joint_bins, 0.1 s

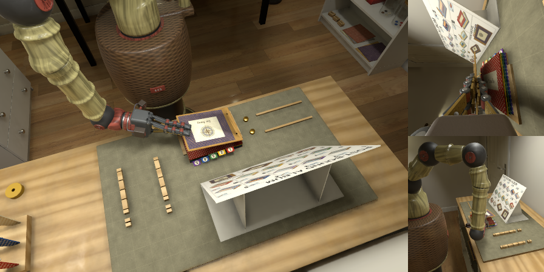R joints 31 46 35 106 83 79 -102, 469 54 98, 38 91 -18, 0 -20 -98, 2. Torso joints 287. Base. Camera 943 12 831, -51 11 -85, 28 96 -4

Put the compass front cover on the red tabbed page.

128 129 128 127 129 129 128 0 128 128 128 128
